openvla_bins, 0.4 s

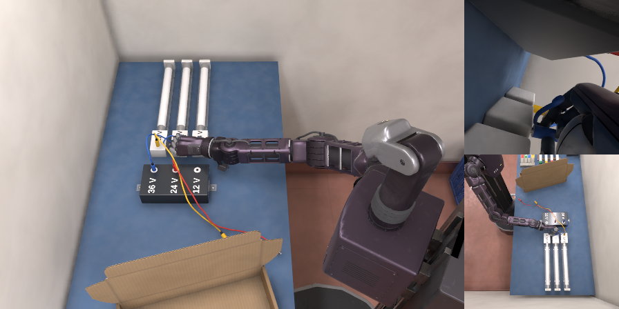R -175 -44 1460, -52 -41 75, -86 28 -43, 0, tips 7 35 87, 15 49 93, 5 38 52, -8 37 47, -18 35 42. Base. Camera 1211, -1 -58 -81

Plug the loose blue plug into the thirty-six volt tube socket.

125 124 119 130 129 127 19 125 104 143 122 152 144 128 128 134 128 126 134 129 127 133 128 128 128
